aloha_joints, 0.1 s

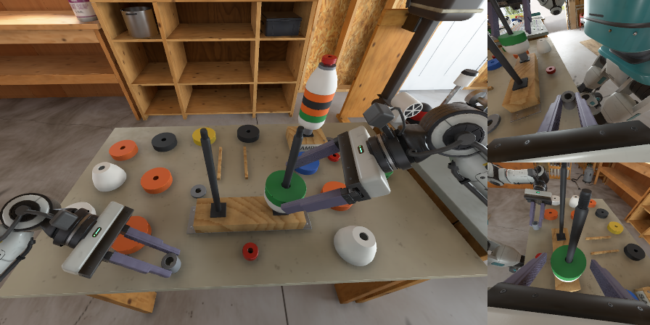R joints 37 53 -28 125 -89 75 -23, 405 -103 153, 16 70 -69, 97 -23 0, 109. L joints -9 49 0 120 -77 86 -74, 280 163 38, -15 -81 -56, -98 18 0, 32. Torso joints 279. Base. Head 0 46. Camera 150 0 489, 69 0 -72, 0 -100 0
[-0.149, 0.850, -0.007, 2.093, -1.336, 1.509, -1.290, 0.25, 0.639, 0.921, -0.488, 2.189, -1.549, 1.317, -0.401, 0.86, 0.279, 0.000, 0.000, 0.000, 0.001, 0.810]

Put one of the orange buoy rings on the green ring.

[-0.095, 0.889, 0.041, 2.162, -1.260, 1.536, -1.176, 0.15, 0.605, 1.012, -0.396, 2.180, -1.439, 1.325, -0.461, 0.86, 0.280, 0.000, 0.000, 0.000, 0.001, 0.810]
